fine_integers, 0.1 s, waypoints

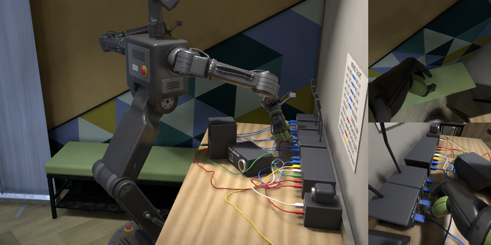R 472 -412 45, 39 -37 -84, -77 -63 -8, 4, tips 16 32 125, 19 57 125, 7 45 62, -10 43 56, -22 42 51. L 413 391 292, 29 -47 -83, -60 -77 22, 10, tips 15 -29 124, 15 -64 125, 6 -44 74, -10 -41 66, -21 -39 60. Base. Camera -899 -1624 794, 51 78 -35, 84 -55 0
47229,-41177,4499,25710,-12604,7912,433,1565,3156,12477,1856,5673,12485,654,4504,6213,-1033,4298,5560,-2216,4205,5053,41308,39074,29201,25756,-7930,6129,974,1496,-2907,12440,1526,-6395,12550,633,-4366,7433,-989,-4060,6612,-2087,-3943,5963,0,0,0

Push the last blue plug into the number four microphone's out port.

47232,-41263,4523,25851,-12578,7789,0,2062,5916,11376,2134,3068,11133,653,4502,6223,-1045,4287,5529,-2170,4209,5075,41360,38989,29210,25803,-7816,6081,964,1502,-2898,12442,1477,-6393,12560,547,-4352,7436,-997,-4094,6616,-2062,-3941,5970,-3,3,-2
